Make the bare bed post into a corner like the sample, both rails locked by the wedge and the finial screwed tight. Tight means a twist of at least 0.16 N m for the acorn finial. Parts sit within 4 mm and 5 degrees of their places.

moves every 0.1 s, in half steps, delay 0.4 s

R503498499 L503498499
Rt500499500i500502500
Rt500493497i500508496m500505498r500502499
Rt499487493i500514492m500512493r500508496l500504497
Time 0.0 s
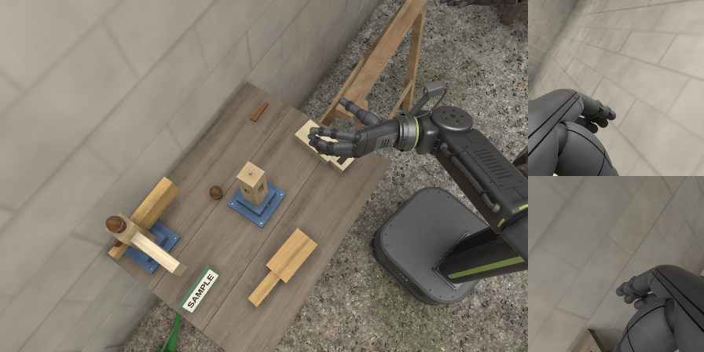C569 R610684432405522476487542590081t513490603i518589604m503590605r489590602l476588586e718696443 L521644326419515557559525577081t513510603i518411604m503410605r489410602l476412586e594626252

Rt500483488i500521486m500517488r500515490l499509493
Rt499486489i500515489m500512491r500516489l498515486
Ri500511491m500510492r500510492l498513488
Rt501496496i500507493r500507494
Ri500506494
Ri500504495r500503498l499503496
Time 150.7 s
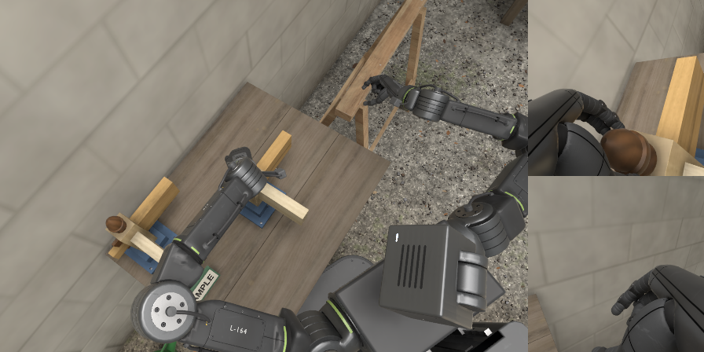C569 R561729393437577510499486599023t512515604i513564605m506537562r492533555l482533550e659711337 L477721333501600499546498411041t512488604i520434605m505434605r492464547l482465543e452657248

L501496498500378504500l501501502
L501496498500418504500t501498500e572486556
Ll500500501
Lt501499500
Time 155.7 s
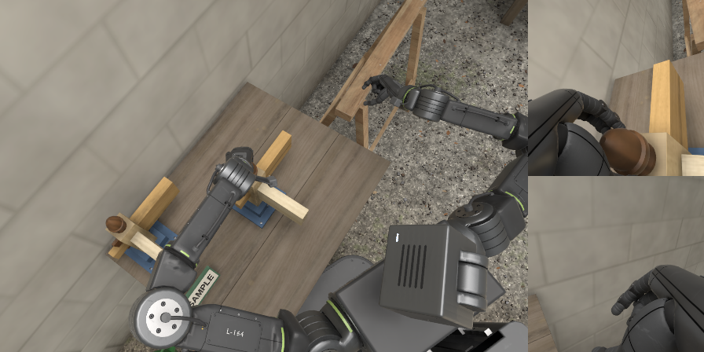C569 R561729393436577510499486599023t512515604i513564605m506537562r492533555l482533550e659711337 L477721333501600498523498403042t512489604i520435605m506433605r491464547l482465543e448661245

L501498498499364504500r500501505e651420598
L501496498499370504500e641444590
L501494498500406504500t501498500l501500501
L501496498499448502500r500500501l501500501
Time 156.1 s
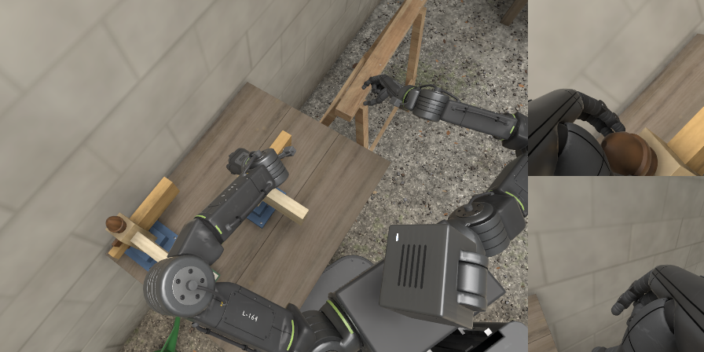C569 R561729393437577510499486599023t512515604i513564605m506537562r492533555l482533550e659711337 L477721334502600500585499447042t512489604i520434605m505433605r492466549l482466544e462649258

hold
Lr500500501l500500501
Ll500500501
hold
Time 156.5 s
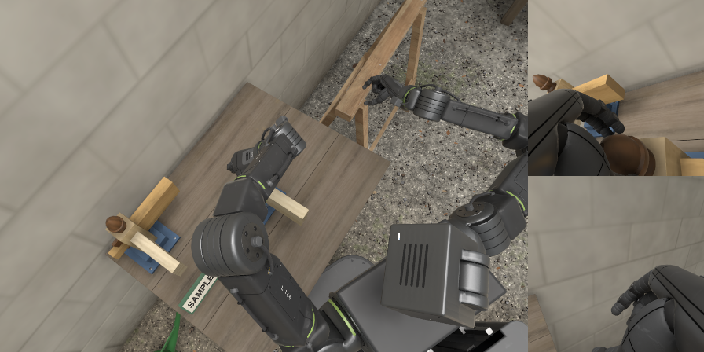C569 R561730393436577510499487599023t512515604i513564605m506537562r492533555l482533550e659711338 L478721334500600500600500504042t512488604i520434605m505434605r492466552l482467547e480642270

L500500496500502500500t499500500i500505500m500505500r500500502l500500502
L499500497500506500500
L497500497500510500500i500505500m500505500
L499498497500512500500i500505500m500505500r500500501
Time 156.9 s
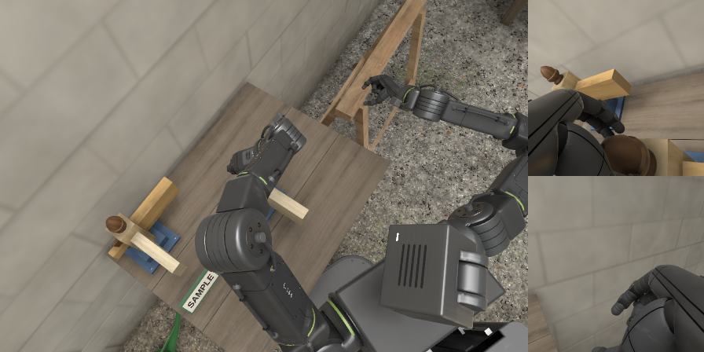C569 R561729393436577510499486599023t512515604i513564605m506537562r492533555l482533550e659711337 L477721334500600500600500506042t513488604i520434605m505434605r492466553l482467548e480643270

L500498496500512500500i500505500m500505500
L500500496500512500500t500499500i500505500m500502500
L500500496500532500500t500494499i500502499m500502499
L501500498502570501500t501485498i499505499m500505498r500500498l501500498e464496456
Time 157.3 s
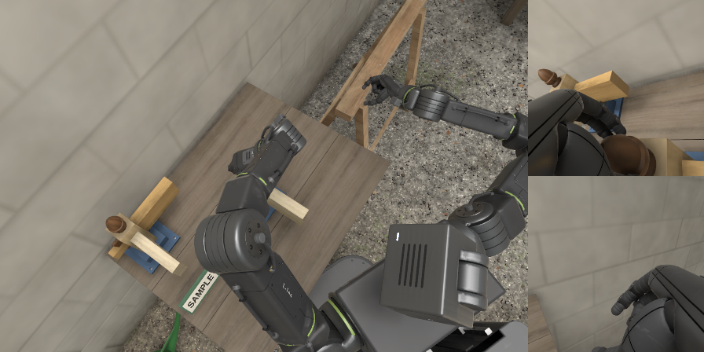C569 R561729393436577510499486599023t512515604i513564605m506537562r492533555l482533550e659711337 L477721334500600499600500501037t512489604i520440605m505439605r492466555l482467550e479642270

L501500496501604498500t501477496i499509498m500509497e424514431
L501500496501624498500t501476495i499511497m500510496r500500497e383548415
L500500496501630498500t501477495i499513497m500512496l500500498e358586412
L497500497503632499500i498514496r500500498
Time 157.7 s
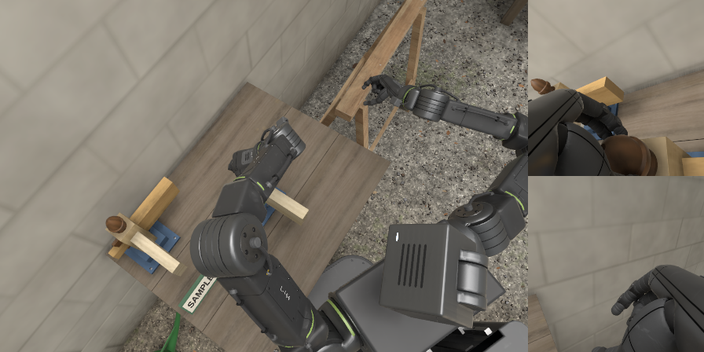C569 R561729393436577510499487599023t512515604i513564605m506537562r492533555l482533550e659711337 L477721334500600499599500483034t513488604i520441605m505441605r492466555l482467550e477642266

L498500495503632499500r500500498l500500498
L498502495502632501500r500500498l501499498
L498502495503632499500
L496502494501632498500r500500498l500499498
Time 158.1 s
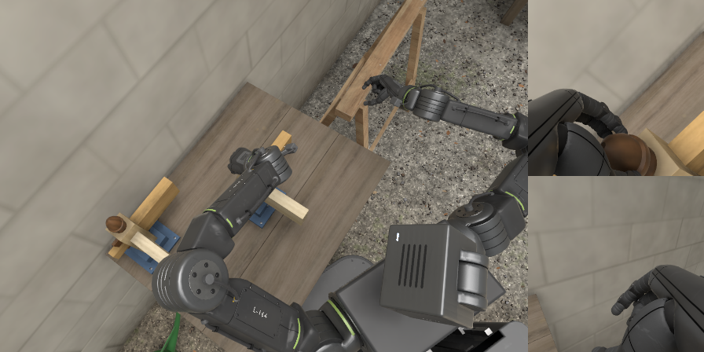C569 R561729393436577510499487599023t512515604i513564605m506537562r492533555l482533550e659711337 L478721334500600499562499422032t513486604i521441605m506441605r492466552l482467547e457652252

L496502494501632498500
L494502493501632498500
L494502493501632496500t499479495r500499498l500499499e482574545
L494502493501632496500e498556566
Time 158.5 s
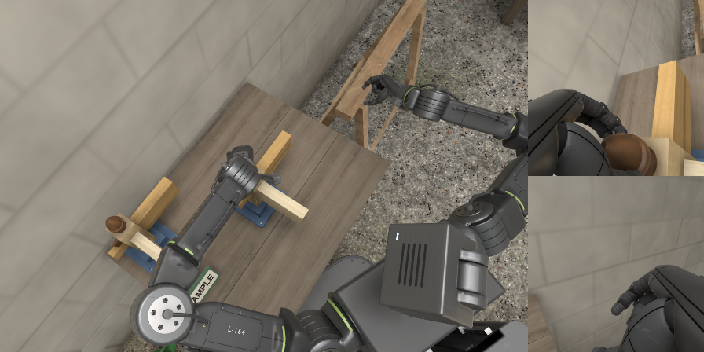C569 R561729393436577510499487599023t512515604i513564605m506537562r492533555l482533550e659711337 L478721334499600499481499402032t514485604i520440605m506440605r492466550l482466544e445665243

L496502494501610496500e508532568
L496502494500570496500t498481495i498516496m499515495r500499499
hold
hold
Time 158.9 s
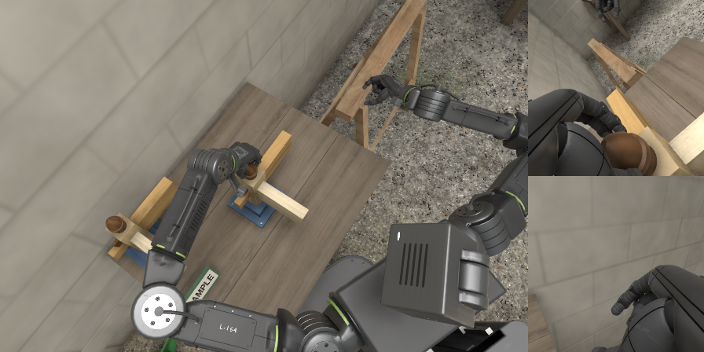C569 R561730393436577510499487599023t512515604i513564605m506537562r492533555l482533550e659711337 L478721334498600500424499435032t514484604i520439605m506439605r492465548l482465543e442678248

hold
hold
L497500497500500500500
hold
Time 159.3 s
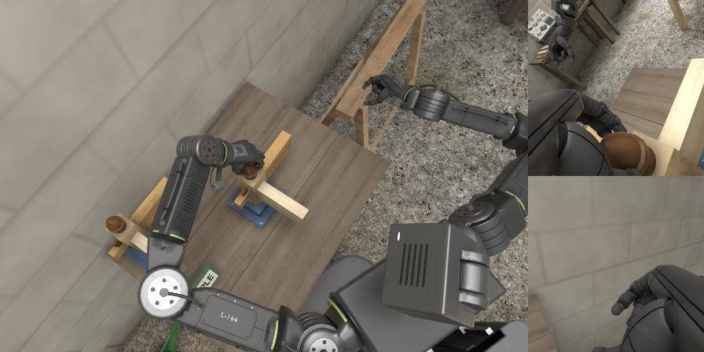C569 R561729393436577510499486599023t512515604i513564605m506537562r492533555l482533550e659711337 L478721334500600500408500461032t513484604i520439605m505439606r492464547l482465543e443680254

hold
L497500497
Lt500483496i499513497m500513496
L495500496498496499500t500493499i499506499m500505499
L493502495498490499500t500501500i500499500m500499500
L493502495498456499500i500499500
L493502495500416500500t500502500i500499500m500499500e493472446
L495500496500384500500t500503500i499499500m500499500e500450434
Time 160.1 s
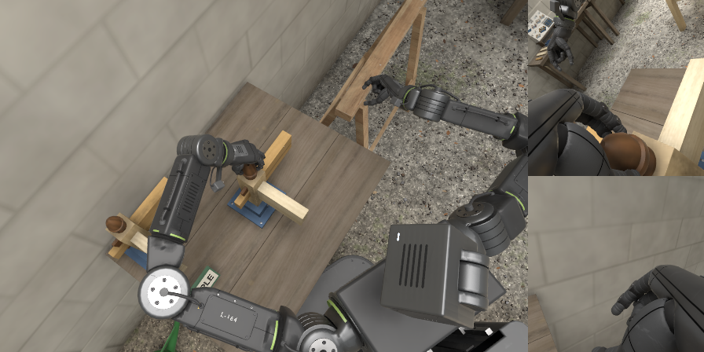C569 R561729393436577510499486599023t512515604i513564605m506537562r492533555l482533550e659711337 L478721334500600501408500461032t513484604i521439605m505439606r492464547l482465543e443680254

L497498497500368500500t500503500i499498500m500499500
L500498496501364498500m499500499
L501498496501364498500e531426486
L503498497503364499500e531442514
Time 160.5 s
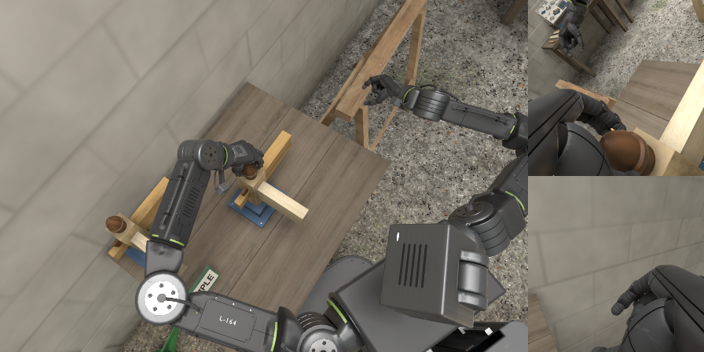C569 R561729393436577510499487599023t512515604i513564605m506537562r492533555l482533550e659711337 L477721334499600500423499436038t512486604i521435606m506435606r492464547l482465543e442676247

L500498500502362501500i500501499
L499496502504362501500i500502499
L499496502503362503500i500501500e571432582
L502496501501362503500m501499500r500500501l500501501e594424593
